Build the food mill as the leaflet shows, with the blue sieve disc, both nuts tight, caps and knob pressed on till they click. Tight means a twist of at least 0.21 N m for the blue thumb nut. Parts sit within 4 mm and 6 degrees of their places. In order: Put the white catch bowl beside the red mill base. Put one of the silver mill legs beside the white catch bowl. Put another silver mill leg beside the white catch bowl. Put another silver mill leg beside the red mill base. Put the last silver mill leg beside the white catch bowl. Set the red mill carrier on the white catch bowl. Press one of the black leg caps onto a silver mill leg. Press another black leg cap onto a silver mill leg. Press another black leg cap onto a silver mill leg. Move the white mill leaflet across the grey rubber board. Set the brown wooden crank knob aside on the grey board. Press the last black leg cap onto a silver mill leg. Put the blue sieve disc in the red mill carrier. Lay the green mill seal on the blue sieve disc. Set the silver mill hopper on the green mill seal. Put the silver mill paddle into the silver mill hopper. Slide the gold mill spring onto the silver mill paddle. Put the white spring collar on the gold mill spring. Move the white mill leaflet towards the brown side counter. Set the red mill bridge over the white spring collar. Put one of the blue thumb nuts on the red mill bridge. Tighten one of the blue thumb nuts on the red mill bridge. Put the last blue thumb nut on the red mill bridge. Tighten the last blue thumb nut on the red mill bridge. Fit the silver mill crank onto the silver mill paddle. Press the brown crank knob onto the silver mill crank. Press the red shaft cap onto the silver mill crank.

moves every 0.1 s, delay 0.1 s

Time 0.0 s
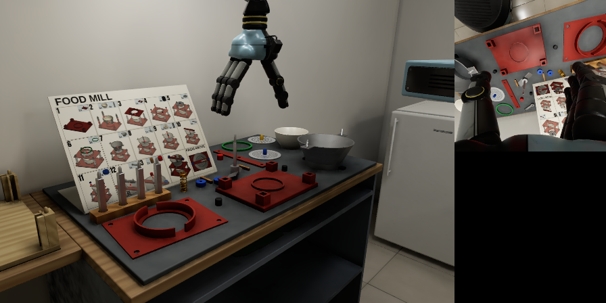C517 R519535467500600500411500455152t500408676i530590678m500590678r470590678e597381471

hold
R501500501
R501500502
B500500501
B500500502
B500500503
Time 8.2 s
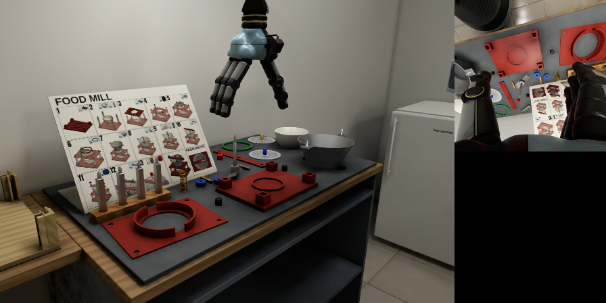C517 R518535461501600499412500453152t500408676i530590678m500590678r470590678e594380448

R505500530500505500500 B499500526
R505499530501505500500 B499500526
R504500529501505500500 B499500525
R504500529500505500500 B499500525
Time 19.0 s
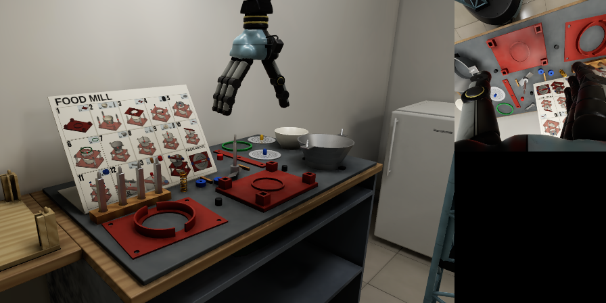C517 R520535467501600500411500455152t500408676i530590678m500590678r470590678e580380419

R512500512e503499503 B517500500
R512499512 B517500500
R511499511 B516500500
R510500512 B515500500
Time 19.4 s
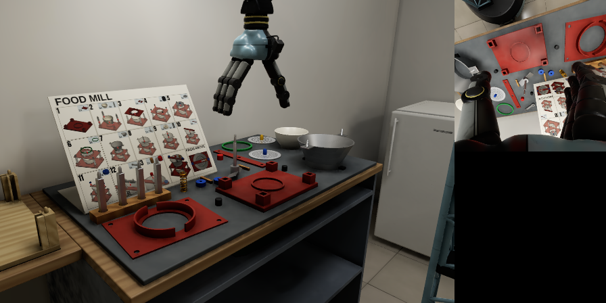C517 R520535467501600500411500455152t500408676i530590678m500590678r470590678e576380415

R510500512 B515500500
R510500510 B515500501
R510500510 B514500501
R510500510 B513500500
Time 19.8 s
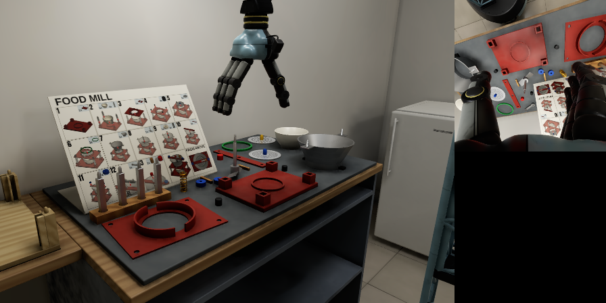C517 R519535467501600500411500455152t500408676i530590678m500590678r470590678e574379413

R509500510 B513500500
R508500509 B513500500
R508500508 B512500500
R508500508 B510500500
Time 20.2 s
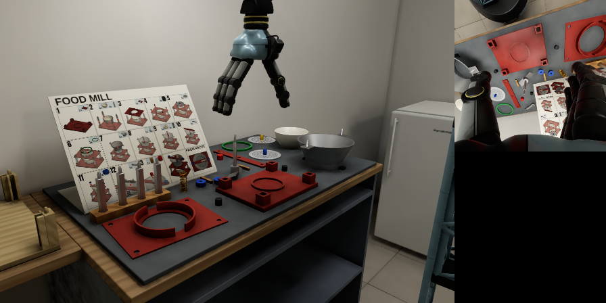C517 R519535467501600500411500455152t500408676i530590678m500590678r470590678e571379411

R507500508 B510500500
R506500507 B509500500
R505500505 B508500500
R505499505 B507500500
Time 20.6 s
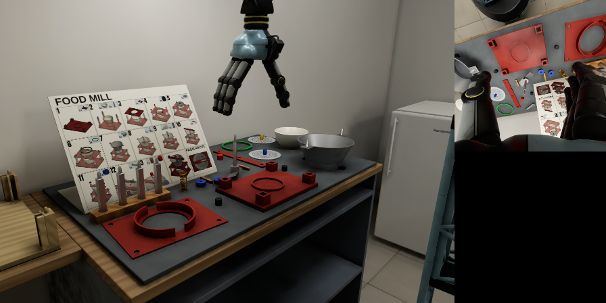C517 R519535467501600500411500455152t500408676i530590678m500590678r470590678e570379410

R505499505 B507500500
R504500504 B506500500
R503500503 B505500500
R503500503 B503500500
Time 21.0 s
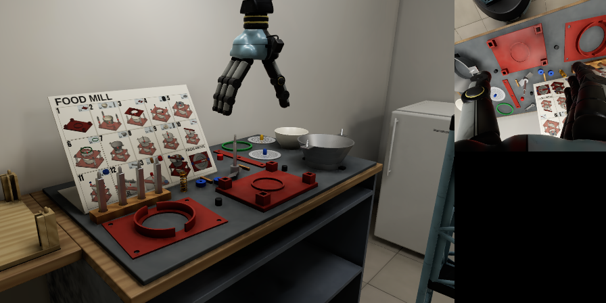C517 R519535467501600500411500455152t500408676i530590678m500590678r470590678e569379409

B502500500
R501500501 B502500500
hold
R500500499
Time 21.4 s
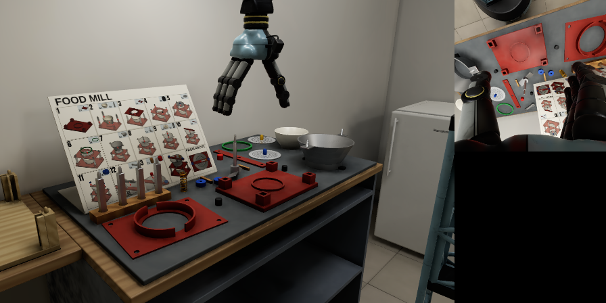C517 R519535467501600500411500455152t500408676i530590678m500590678r470590678e568379409

R499500499 B500500499
hold
R499500499 B500500497
R499500499 B500500496
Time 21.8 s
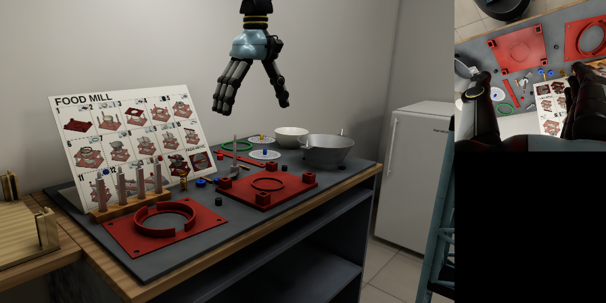C517 R519535467501600500411500455152t500408676i530590678m500590678r470590678e568379409

R500500499 B500500496
R499500497 B500500496
R498499496500499500500 B500500494
R498499496 B500500493
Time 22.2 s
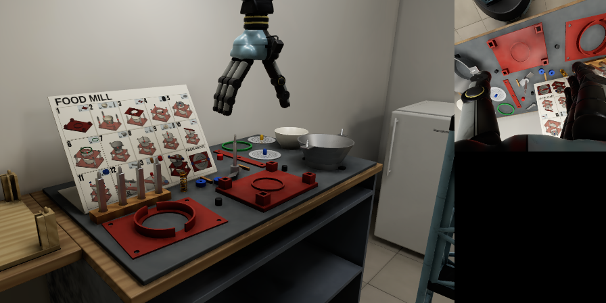C517 R520535467501600500410500456152t500408676i530590678m500590678r470590678e568379409

R498500497500499500500 B501500493
R497500496500499500500 B501500493
R496500494500498500500 B501500492
R497500494 B500500491
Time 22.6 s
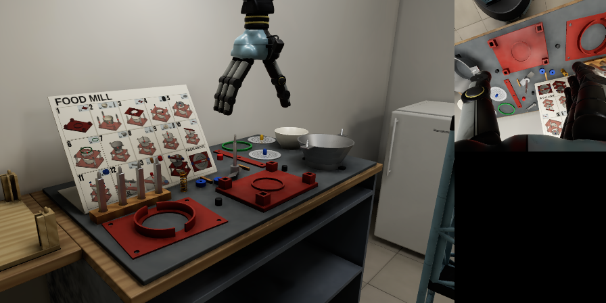C517 R520535468501600500410501456152t500408676i530590678m500590678r470590678e568379410

R497500494500499500500 B500500490
R496500493500498500500 B501500490
R495500492500498500500 B501500489
R495500491500498500500 B501500488
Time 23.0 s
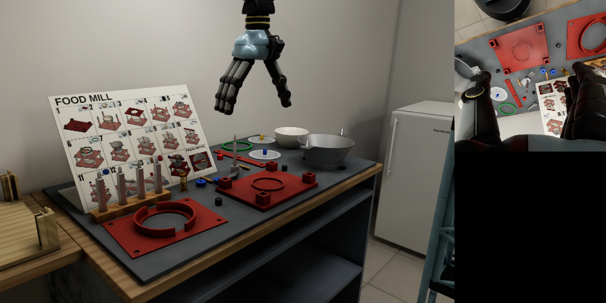C517 R520535469501600500410501456152t500408676i530590678m500590678r470590678e568378411

R495500492500498500500 B501500488
R495499492500498500500 B501500487
R494499490500498500500 B501500486
R494500490500498500500 B501500486
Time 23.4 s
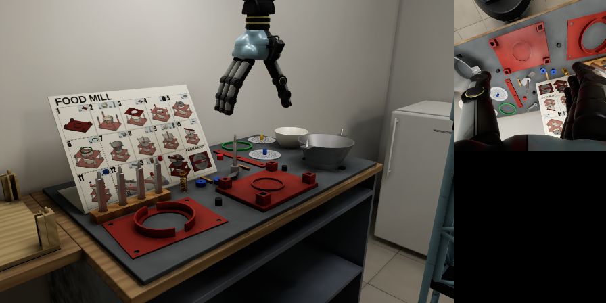C517 R521535469501600500410501457152t500408676i530590678m500590678r470590678e569378411

R493500489500497500500 B501500485
R492500489500497500500 B501500485
R493500489500497500500 B501500484
R493500488500497500500 B501500483
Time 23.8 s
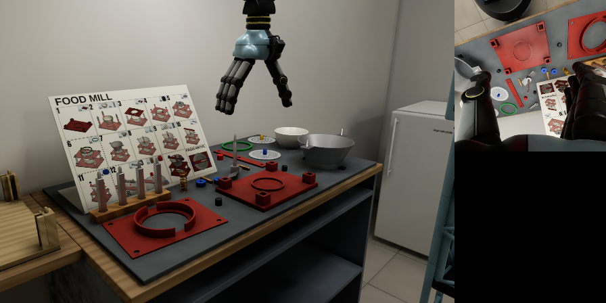C517 R521535470501600500409501458152t500408676i530590678m500590678r470590678e569378412

R492499488500497501500 B501500483
R491499487500497501500 B501500483
R491500487500496500500 B501500482
R491501487500496500500 B501500481
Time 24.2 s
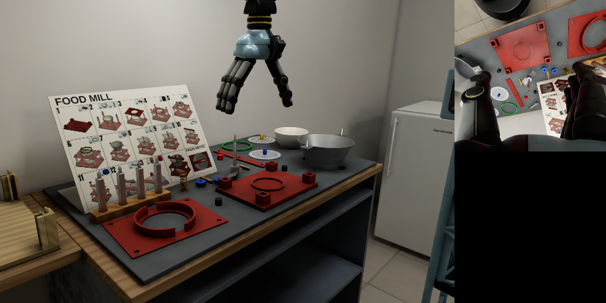C517 R522535470500600500409500458152t500408676i530590678m500590678r470590678e569377413

R491500486500497500500 B501500481
R491499486500497500500 B501500480
R491500485499496500500 B501500480
R490501484499496500500 B501500479
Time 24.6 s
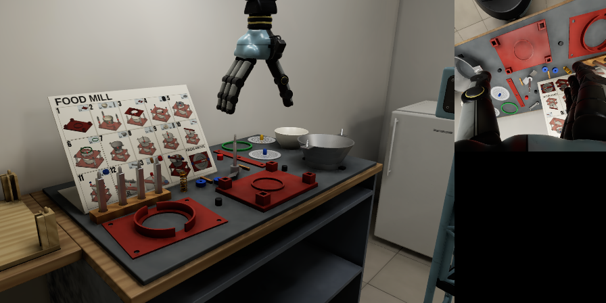C517 R522535471500600500409500458152t500408676i530590678m500590678r470590678e569377415

R490500484500496500500 B502500479
R490499484500496500500 B502500478
R489500483500496500500 B501500478
R489500484500496500500 B501500478
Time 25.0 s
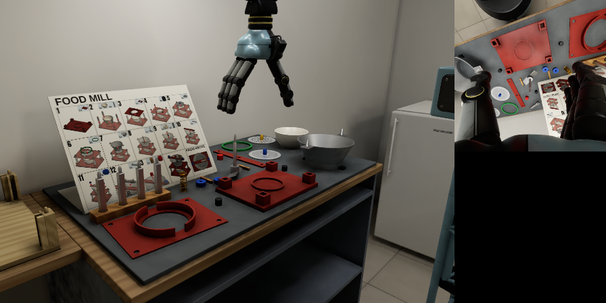C517 R522535471501600500409500459152t500408676i530590678m500590678r470590678e570376416

R489500483500496500500 B502500478
R488500482500496500500 B502500477
R488500483500495500500 B501500477
R489499483500495500500 B501500476
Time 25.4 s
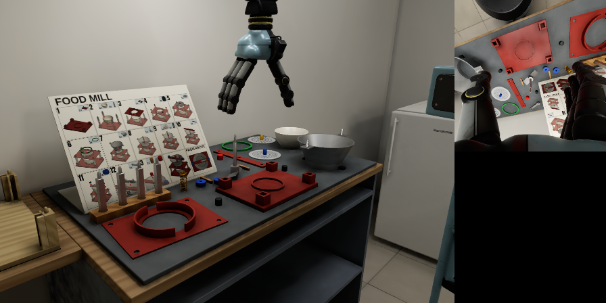C517 R522535471501600500409501459152t500408676i530590678m500590678r470590678e570376417

R489499482500496500500 B502500476
R488500481500496500500 B502500476
R487500481499495500500 B501500476
R488500482499495500500 B501500475
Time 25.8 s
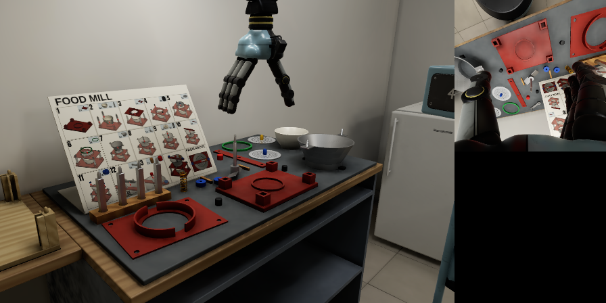C517 R523535472501600500409501459152t500408676i530590678m500590678r470590678e570375418

R488500482500495500500 B502500475
R487500481500495500500 B502500475
R487500480500495501500e495499489 B502500475
R488500481500495501500e495499489 B502500475
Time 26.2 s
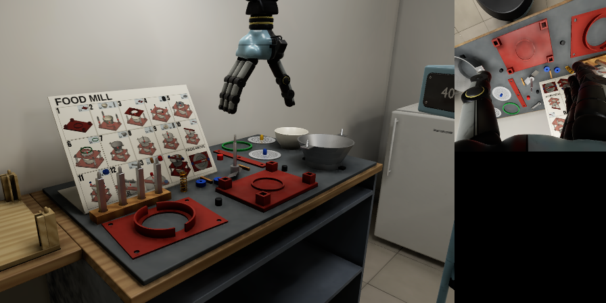C517 R523535472501600500409501459152t500408676i530590678m500590678r470590678e570375419

R487500481500495500500e496499491 B501500475
R486500480500496500500 B501500475
R487500480500495500500 B502500474
R487500480500495500500 B502500474
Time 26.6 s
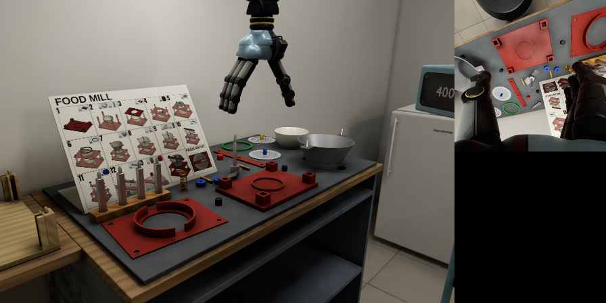C517 R523535472500600500408500460152t500408676i530590678m500590678r470590678e570374420

R487500481499495500500 B502500474
R487499481499495500500 B502500475
R487499480500495500500 B501500475
R486500479500495500500 B501500474
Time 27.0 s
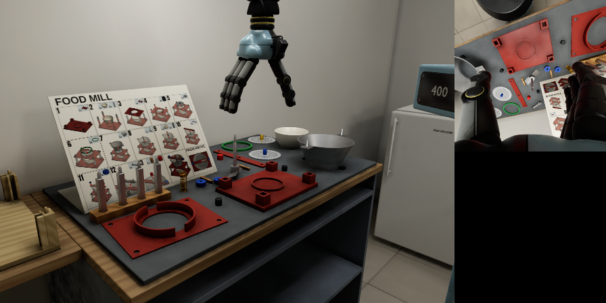C517 R524535473501600500408500460152t500408676i530590678m500590678r470590678e570374421

R487500480500495500500 B502500474
R487500482500495500500 B502500474
R486500480500495500500 B502500475
R487500480500495500500 B502500475
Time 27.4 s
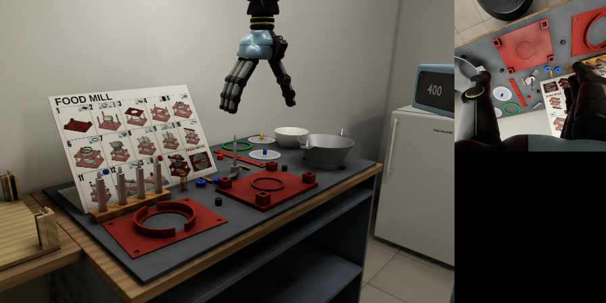C517 R524535473501600500408501460152t500408676i530590678m500590678r470590678e571373423

R486500480500495500500 B501500475
R486500481500495500500 B501500475
R488500481499495501500 B502500475
R488500481499495501500 B502500475
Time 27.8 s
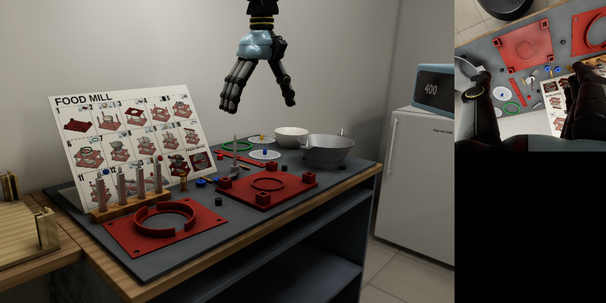C517 R524535473501600500408501460152t500408676i530590678m500590678r470590678e572373424

R487500481500495500500 B501500476
R486500480500495500500 B501500476
R487500481500496500500 B502500476
R487500482500496500500 B502500476
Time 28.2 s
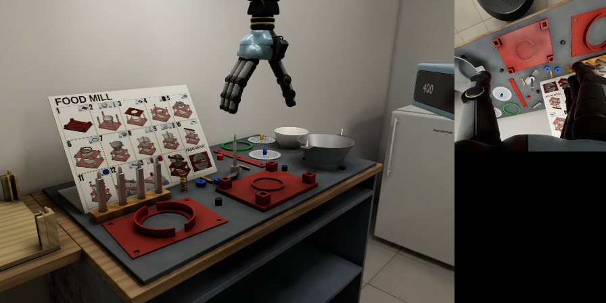C517 R524535472500600500408500460152t500408676i530590678m500590678r470590678e572372425

R487500482500495500500 B502500477
R488499481500495500500 B501500477
R488499482500495500500 B501500477
R488500482499496500500 B501500478
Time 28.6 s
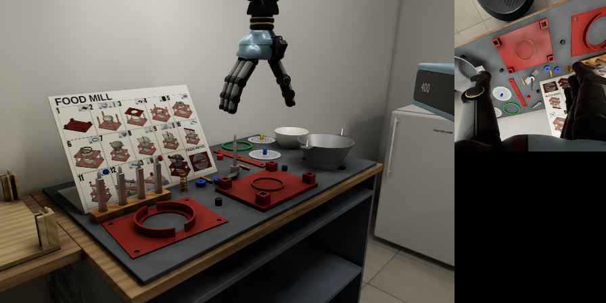C517 R524535473501600500408501460152t500408676i530590678m500590678r470590678e572372426

R488500483499496500500 B502500479
R488500483500495500500 B502500479
R489500483500495500500 B501500478
R490500483500496500500 B501500479
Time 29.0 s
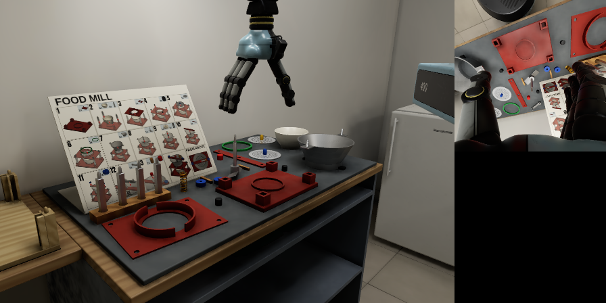C517 R523535472501600500409501459152t500408676i530590678m500590678r470590678e573372428

R489500484500496501500 B501500480
R488500484500496501500 B501500480
R489500484500496500500 B502500481
R490500485500496500500 B502500481
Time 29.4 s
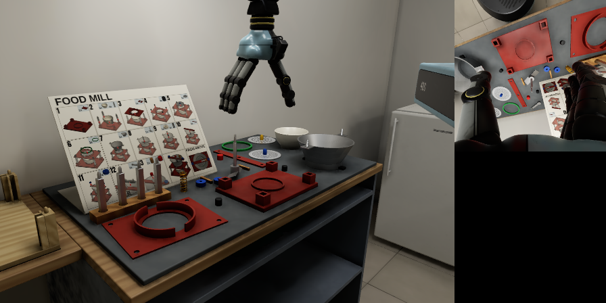C517 R524535472500600500409500460152t500408676i530590678m500590678r470590678e573371428

R489500485499496500500 B501500482
R490500486499497500500 B501500482
R491499486500497500500 B501500483
R491500486500496500500 B501500483
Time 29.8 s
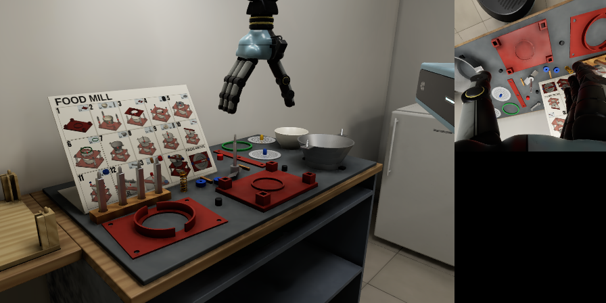C517 R523535472501600500408500460152t500408676i530590678m500590678r470590678e574371430

R491500486500496500500 B501500484
R491500488500497500500 B501500485
R491500488500497500500 B501500485
R492500488500497500500 B501500486
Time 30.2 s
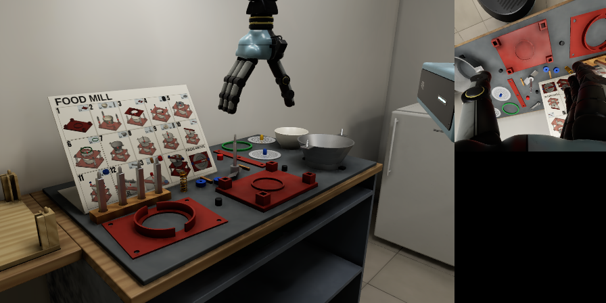C517 R523535472501600500409501459152t500408676i530590678m500590678r470590678e574371430

R493500488500497500500 B501500486
R493500489500497500500 B501500487
R492500490 B501500488
R492500490500498500500 B501500488
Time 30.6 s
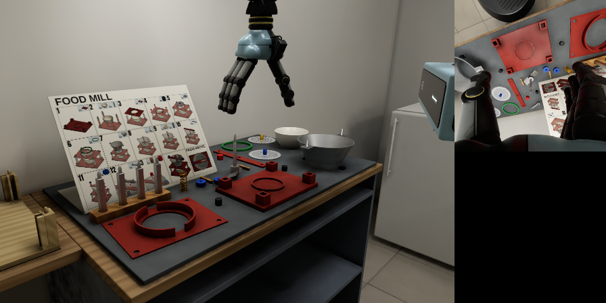C517 R523535471501600500409501459152t500408676i530590678m500590678r470590678e574371431

R493500490500497500500 B500500489
R494500491499497501500 B500500490
R495500491499498501500 B501500490
R495500492500498500500 B501500491
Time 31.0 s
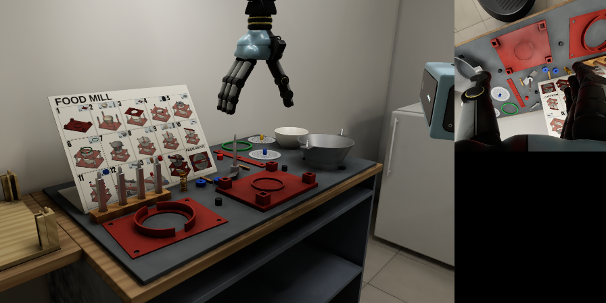C517 R522535471500600500409500458152t500408676i530590678m500590678r470590678e574371432

R494500493 B501500492
R495499493500498500500 B500500492
R496499494 B500500493
R496500494500498500500 B500500494
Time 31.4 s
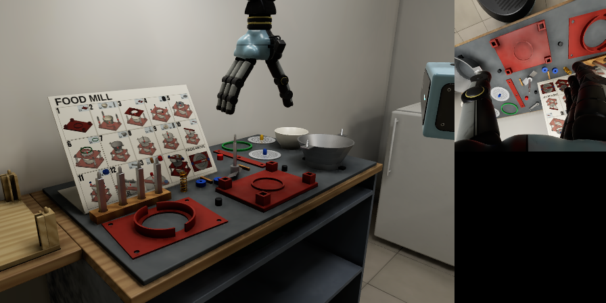C517 R522535471501600500409501458152t500408676i530590678m500590678r470590678e574371432

R496500494 B501500495
R496500495500499500500 B501500495
R497500496500499500500 B500500496
R498500497 B500500497
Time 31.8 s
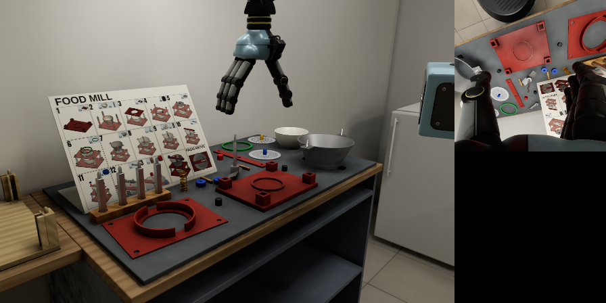C517 R521535470501600500409501458152t500408676i530590678m500590678r470590678e574371432

R499500497500499500500 B500500497
R498500498
R498500498
R498499497
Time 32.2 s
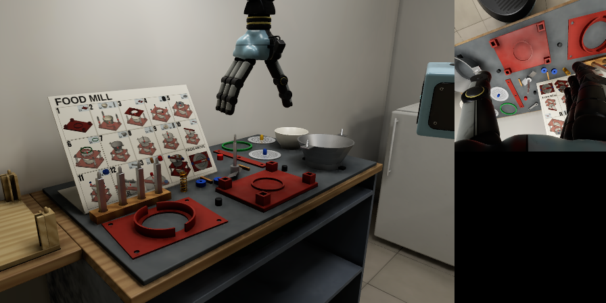C517 R521535470501600500410501457152t500408676i530590678m500590678r470590678e574371432

R498500498500499500500
R500500499
hold
hold
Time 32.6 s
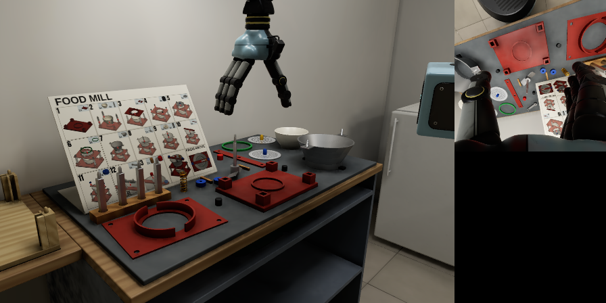C517 R521535469501600500410501457152t500408676i530590678m500590678r470590678e574371431

hold
R497489498500502500500
R492477495499506500500
R483468489498512499500
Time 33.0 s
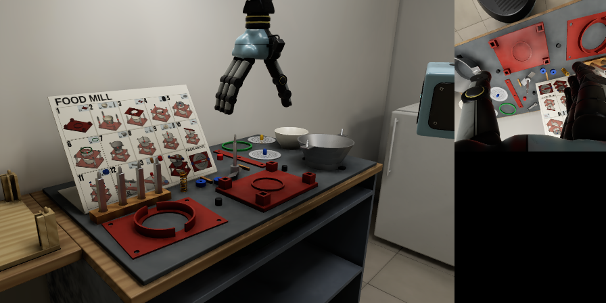C517 R520532468501600500409501459152t500408676i530590678m500590678r470590678e576369429

R475465485497518499500
R468466482496523499500
R466467480496525500500
R464469479495526500500
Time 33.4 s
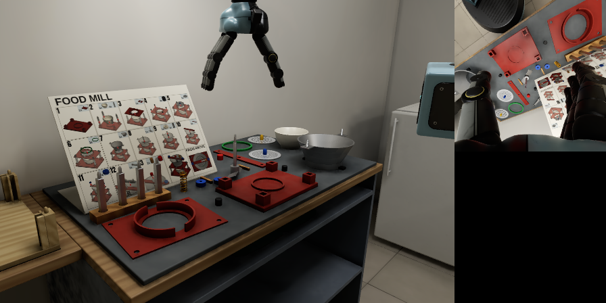C517 R509517461501600495401501487152t500408676i530590678m500590678r470590678e578366421

R464470478495526500500
R464470479495526501500
R464470478495526502500
R464470478496526502500
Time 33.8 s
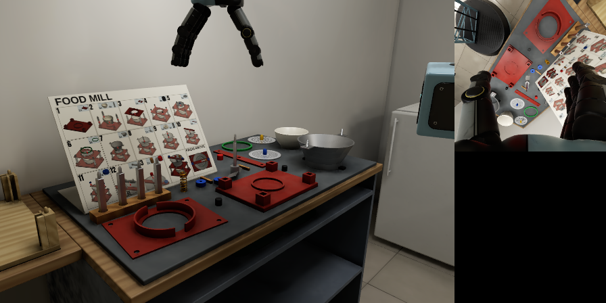C517 R495505453498600490402501521152t500408676i530590678m500590678r470590678e577366417

R465470479496525502500
R468472481496523503500
R472476483497521503500
R478481486498516503500
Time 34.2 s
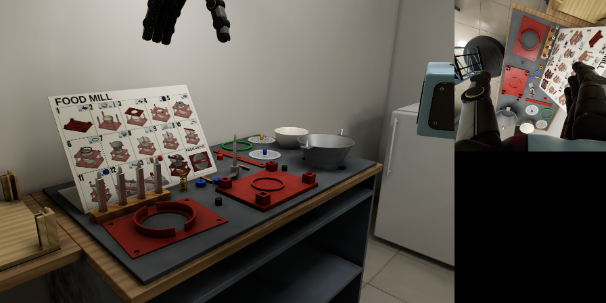C517 R479491442490599487420500559152t500408676i530590678m500590678r470590678e577365412

R484487490498511502500
R492493495499506501500
hold
hold
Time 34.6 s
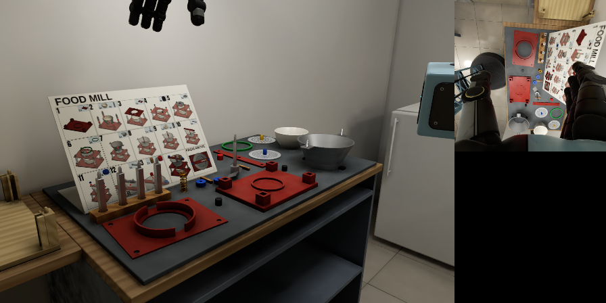C517 R473486438487598487429500571152t500408676i530590678m500590678r470590678e577365411

R500500500
hold
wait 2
R500498500
R500491500e500491500
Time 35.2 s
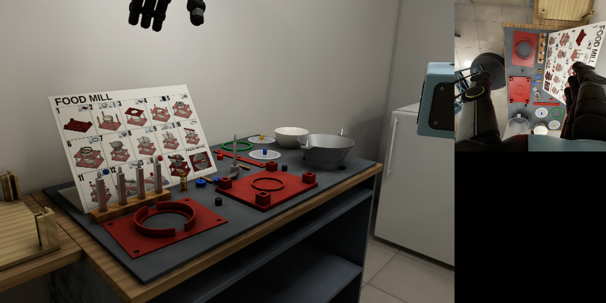C517 R473486438487598487429500570152t500408676i530590678m500590678r470590678e578365411

R500482500e500482500
R500476500e500478500
R500476500e501479499
R500477500e501479499
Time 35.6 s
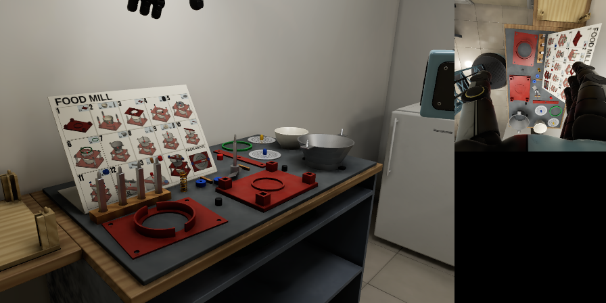C517 R473478438487598487429500570152t500408676i530590678m500590678r470590678e578359411

R500482500e499480501
R500490500e498485501
R500498500
hold
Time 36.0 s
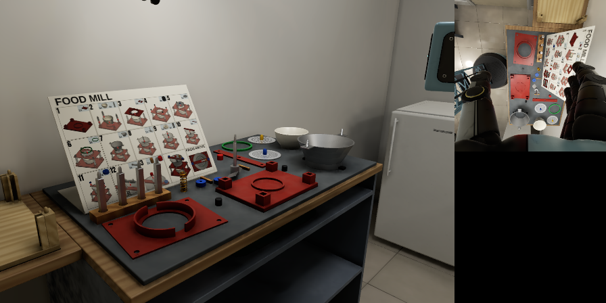C517 R473472438487598487429500570152t500408676i530590678m500590678r470590678e577350411

hold
hold
R505499507
R510500515t500501500
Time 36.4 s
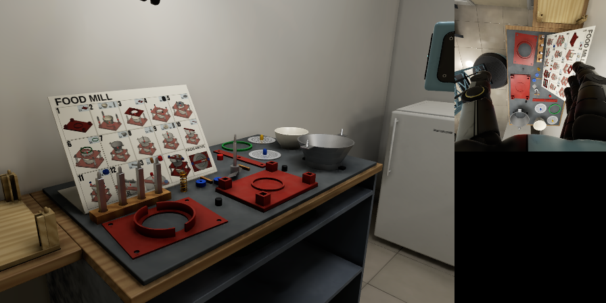C517 R473472439487598487429500570152t500408676i530590678m500590678r470590678e578350411

R518510526500500499500t500506502i500497501m500497501r500497501
R524521535501500499500t500501500i500499500m500499500r500499500
R526527540501500499500t500503501i500498501m500498501r500498501
R527527540501500499500t500510504i500495502m500495502r500495502
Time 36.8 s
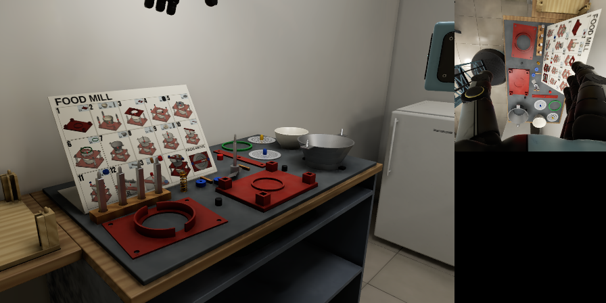C517 R482480453488598487429500570152t500410677i530589679m500589679r470589679e578351415

R527526540502500499500t500499500i500501500m500501500r500501500
R527526540502501498500t500505502i500498501m500498501r500498501
R527527540t500510502i500495501m500495501r500495501
R527527540501500499500t500518505i500490503m500490503r500490503
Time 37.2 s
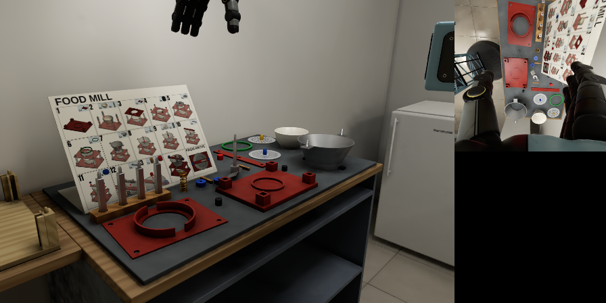C517 R492490468489599489429500571149t500414679i530587680m500587680r470587680e576353421

R527526540502500499500
R527526540502500499500t500488495i500506497m500506497r500506497
R527527540502500498500i500508496m500508496r500508496
R527527540
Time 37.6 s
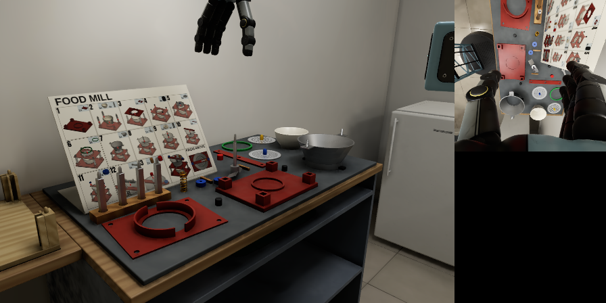C517 R505503488491599491429500570143t500418679i530585679m500585679r470585679e571358433

R527526540502500499500
R527526540502500499500
R527526540502500499500
R527527540502500499500
